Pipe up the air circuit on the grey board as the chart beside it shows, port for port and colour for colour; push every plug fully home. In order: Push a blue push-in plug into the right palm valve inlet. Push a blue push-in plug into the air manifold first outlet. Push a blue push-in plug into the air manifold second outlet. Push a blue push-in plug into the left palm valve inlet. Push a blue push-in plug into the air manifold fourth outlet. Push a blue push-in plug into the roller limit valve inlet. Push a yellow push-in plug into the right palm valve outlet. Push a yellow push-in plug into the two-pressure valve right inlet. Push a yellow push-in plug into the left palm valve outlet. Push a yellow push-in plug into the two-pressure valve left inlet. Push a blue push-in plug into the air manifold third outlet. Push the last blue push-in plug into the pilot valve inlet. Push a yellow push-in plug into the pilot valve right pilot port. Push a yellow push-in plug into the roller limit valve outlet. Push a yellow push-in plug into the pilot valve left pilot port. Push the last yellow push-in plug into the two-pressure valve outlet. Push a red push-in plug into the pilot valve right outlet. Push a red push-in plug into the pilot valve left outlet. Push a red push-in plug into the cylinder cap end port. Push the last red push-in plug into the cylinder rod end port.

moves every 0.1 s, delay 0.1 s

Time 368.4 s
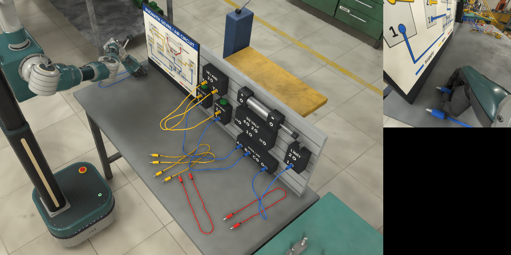C548 R433814648543585531559500419010t518529606i518565607m506543574r490541566l478539560e403752575

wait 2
R499500499
Rt500505500i501496500
hold
Ri500496500
Ri500496500
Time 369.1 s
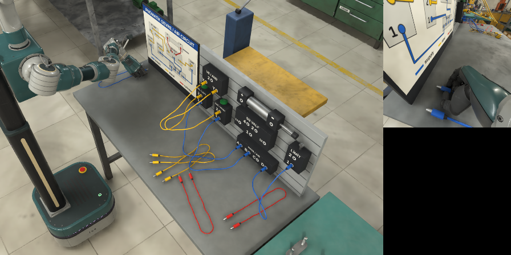C548 R433814647543585531559500419005t518533606i518562607m506543574r490541566l478539560e403752575

Ri500496500
Rt499501500i500496500
Rt499502500
R499502499t499500499
